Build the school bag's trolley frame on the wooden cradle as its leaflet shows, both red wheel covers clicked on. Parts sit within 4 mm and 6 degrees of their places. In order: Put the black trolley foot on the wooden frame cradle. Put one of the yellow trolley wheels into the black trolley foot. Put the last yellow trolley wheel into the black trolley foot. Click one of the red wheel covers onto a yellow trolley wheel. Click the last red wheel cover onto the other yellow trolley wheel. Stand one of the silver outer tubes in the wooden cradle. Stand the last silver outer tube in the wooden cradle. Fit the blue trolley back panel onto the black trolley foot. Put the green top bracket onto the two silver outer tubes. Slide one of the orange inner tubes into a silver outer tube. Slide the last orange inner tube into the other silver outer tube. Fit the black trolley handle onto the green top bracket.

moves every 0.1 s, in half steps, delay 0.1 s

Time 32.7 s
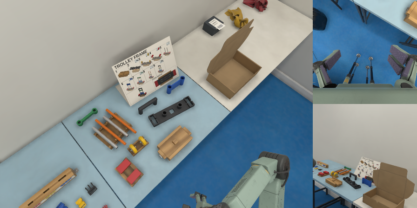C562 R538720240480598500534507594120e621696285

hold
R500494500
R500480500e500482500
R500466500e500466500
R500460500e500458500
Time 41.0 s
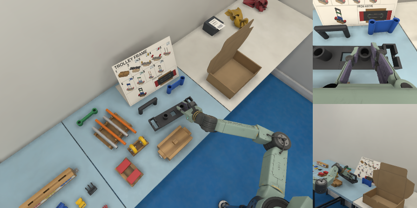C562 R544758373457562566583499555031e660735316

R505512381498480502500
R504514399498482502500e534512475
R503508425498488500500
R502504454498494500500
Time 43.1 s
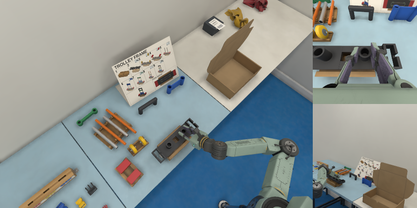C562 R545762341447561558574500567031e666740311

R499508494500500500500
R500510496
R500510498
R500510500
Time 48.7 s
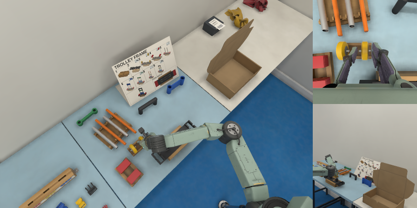C562 R487768331469589534574500567040e594725328

R500500500500500500468
hold
hold
hold
hold
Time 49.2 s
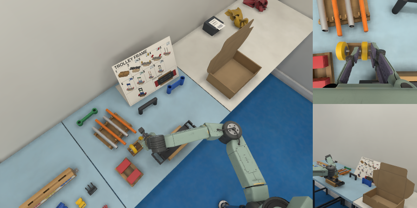C562 R487768331469589534574500567022e594725328

hold
hold
hold
hold
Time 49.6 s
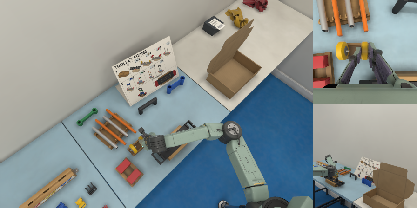C562 R487768331469589534574500567019e594725328

hold
R502480498
R506456495
R517428486
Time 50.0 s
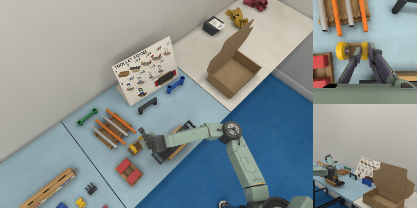C562 R487766331469589534574500567019e594723328

R532412473500498500500
R550418455
R566442439502498502500
R571472427e543492506
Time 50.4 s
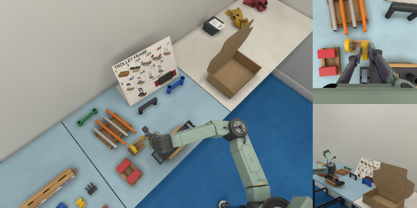C562 R495749324468588534573500568019e601715329

R567496425500500498500e528502503
R552518437
R534526457496502496500
R518524476496502496500
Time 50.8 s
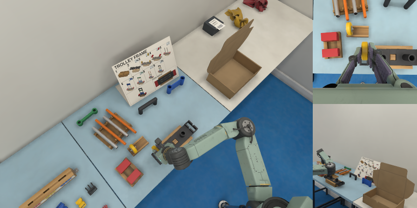C562 R508749309468588535573500568019e606716329

R509516489
hold
hold
hold
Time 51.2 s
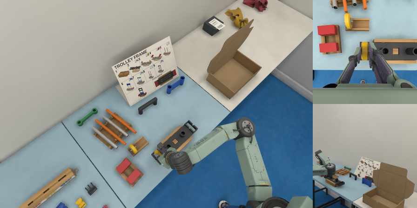C562 R510752307469589534574500568019e606717329

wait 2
R500502500
R500506498
R500510498
R498512500
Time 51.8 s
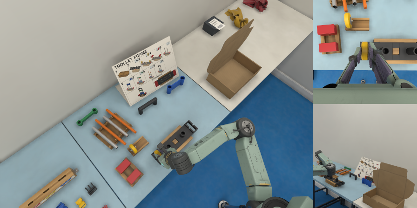C562 R510753307469589534574500568019e606718329

R500510500
R500510500
R500510500
R500510500
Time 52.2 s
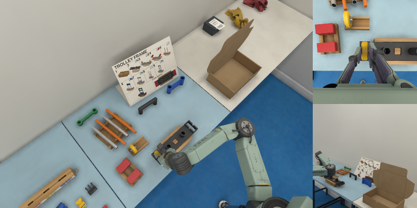C562 R510755307469589534574500568019e606719329

R500512500
R500510500
R500510500
R500510500
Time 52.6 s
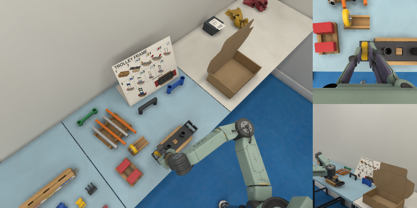C562 R510758307469589534574500568019e606720329

R500512500
R500512500
R500510500
R500510500
